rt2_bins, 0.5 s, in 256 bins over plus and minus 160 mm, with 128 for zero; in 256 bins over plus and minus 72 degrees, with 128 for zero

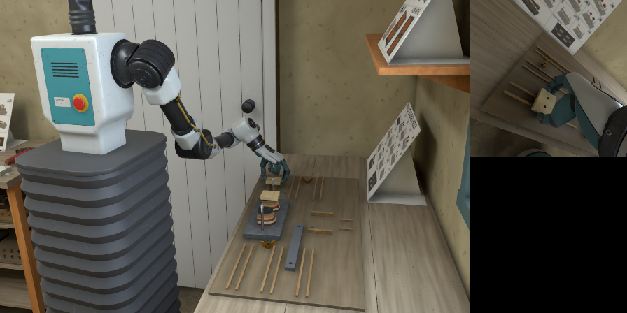R 533 -343 837, 0 1 -100, 11 -99 -1, 51, tips 15 13 124, 24 80 125, 6 80 125, -10 41 57, -21 41 52. Base. Camera -1020 -837 1486, 87 37 -32, 37 -93 -4

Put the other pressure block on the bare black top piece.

0 128 128 171 128 128 128 158 128 128 128 128 128 128 128 128 128 128 129 127 128 129 128 128 128 128
